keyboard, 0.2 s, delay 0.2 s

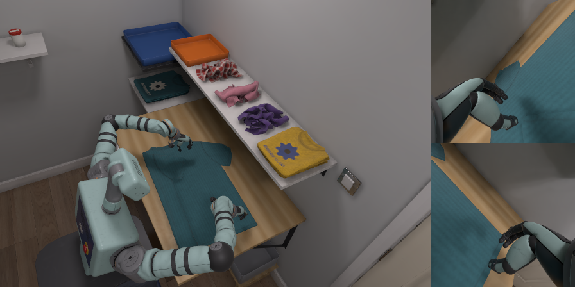R 180 1249 729, -1 100 -1, 90 1 44, 36, tips 13 15 104, 18 63 105, 3 63 105. L -85 1210 1120, -1 100 0, -90 -1 -44, 36, tips 13 -15 105, 18 -63 105, 3 -64 105. Base. Camera 1330, 5 72 69, 100 -7 0

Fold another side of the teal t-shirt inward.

R> a1 f16 L> a1 f15 s1
